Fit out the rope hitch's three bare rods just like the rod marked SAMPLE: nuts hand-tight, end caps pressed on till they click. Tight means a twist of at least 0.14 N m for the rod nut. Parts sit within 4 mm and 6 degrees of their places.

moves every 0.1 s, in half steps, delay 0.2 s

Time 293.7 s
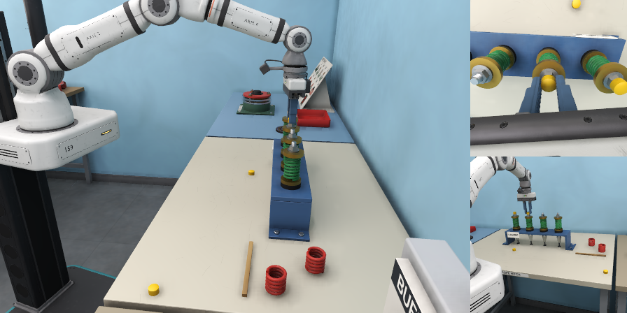C522 R542572501501600500499500600020e451494500

R498502499
R498496499
hold
hold
R498496499500500500514
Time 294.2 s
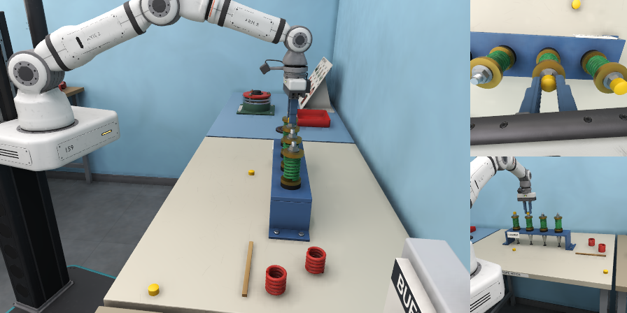C522 R542572501500600500499500600020e451494500

R498496499500500500513
hold
hold
hold
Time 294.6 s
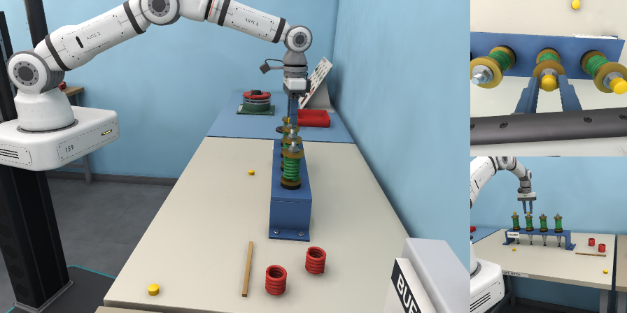C522 R542572501500600501499499600033e451493500

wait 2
R499488502
R496474503500500500509
R483462512
R464460522500496500500
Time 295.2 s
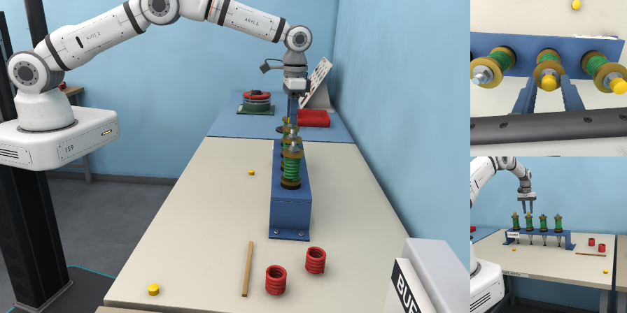C522 R542571501500600500499500600033e451493500

R440480535500494500500
R421508541499492502500
R416542543499492502500
R425564543500492500500
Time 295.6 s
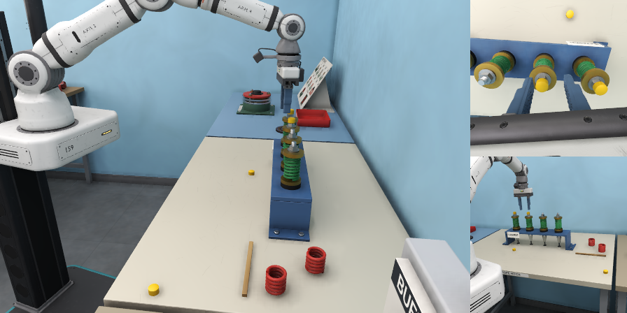C522 R535565505500600500497500600042e445483502

R445586539500492500500
R462598535500492500500
R476608530500494500500
R481610529500494500500
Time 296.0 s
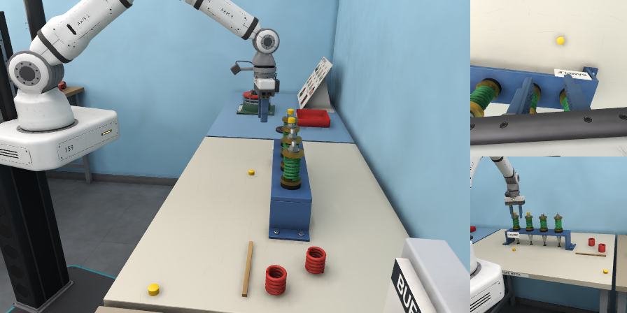C522 R520577514500600500492500600042e439474507

R484612523
R485610517500496500500
R488602510
R493588505
